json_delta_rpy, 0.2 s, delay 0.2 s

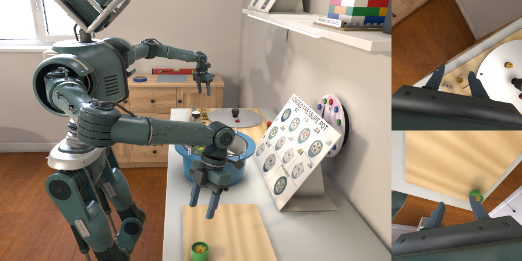R 471 -364 99, -18 -20 -96, 73 -68 0, 58. L 377 726 105, 11 18 -98, 82 -57 -1, 56. Base. Camera 534 -1089 635, -10 91 -39, 99 12 1

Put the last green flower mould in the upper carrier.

{"right": {"position": {"x": 2.4, "y": -26.2, "z": -8.1}, "rotation": {"roll": -0.2, "pitch": -0.2, "yaw": -0.6}}}
